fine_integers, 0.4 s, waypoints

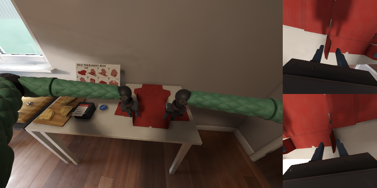R 619 -138 70, 8 22 -97, -1 -98 -22, 40. L 624 101 68, 6 -22 -97, -3 -98 22, 40. Base. Head 5 38. Camera 150 7 640, 78 7 -62, 9 -100 0
61939,-13753,6969,-29199,312,-1098,4040,62386,10139,6832,29182,-267,990,3997,0,0,0,881,6616

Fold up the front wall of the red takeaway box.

60551,-13970,6653,-29278,290,-7723,4040,60963,10385,6633,29193,-292,7665,3997,1,-2,0,876,6618
